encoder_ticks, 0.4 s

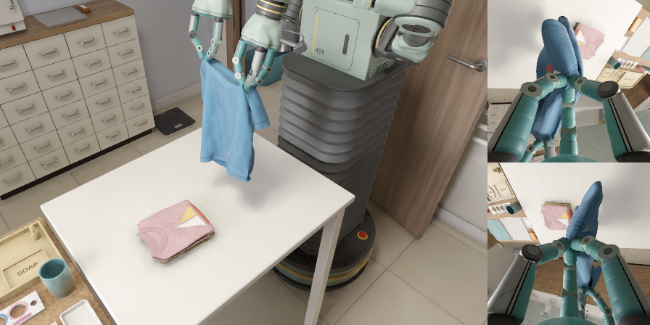R joints 122 20 -91 85 -114 111 72, 550 -61 1246, 32 5 -94, -70 68 -20, 2, tips 0 -5 147, 8 7 147, -8 7 147. L joints 126 25 -101 89 138 -101 -37, 551 98 1229, 32 -5 -95, 63 75 17, 2, tips 0 8 147, 8 -6 148, -8 -6 147. Torso joints 390. Base. Camera 1070 662 1642, -51 -57 -65, -74 67 0
3433,2275,1011,3015,756,3317,2868,2,0,-5,147,8,7,147,-8,7,147,3486,2331,895,3065,3622,901,1622,2,0,8,147,8,-6,148,-8,-6,147,390,0,0,2048

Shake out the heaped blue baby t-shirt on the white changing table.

3399,2267,994,2949,708,3248,2842,33,0,21,129,-23,-13,120,23,-13,120,3433,2292,915,2973,3519,929,1565,33,0,-18,129,-26,15,118,23,14,120,390,0,0,2048
